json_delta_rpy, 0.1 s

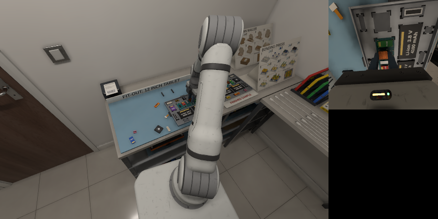R 528 -227 39, 0 0 -100, -99 -13 0, 25. Base. Head -17 52. Camera -4 128 697, 59 -18 -78, -29 -96 0

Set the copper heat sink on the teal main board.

{"arm": {"position": {"x": 0.0, "y": 0.0, "z": -1.3}, "grip": 0.17}}
